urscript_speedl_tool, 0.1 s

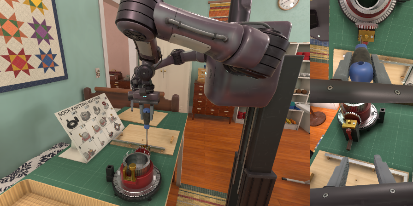R -109 337 893, 4 64 -76, -100 0 -6, 44. L -36 292 670, 0 100 1, -98 -1 21, 33. Base. Camera 560, 0 32 95, 100 0 0

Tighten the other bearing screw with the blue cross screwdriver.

speedl(in_tool([0.000, 0.000, 0.000, 0.00, 0.00, 0.00]), a=5) # right
rq_move(153) # right
speedl(in_tool([0.000, 0.000, 0.000, -0.01, 0.01, -2.24]), a=5) # left
rq_move(255) # left
set_base([0.000, 0.000, 0.00])
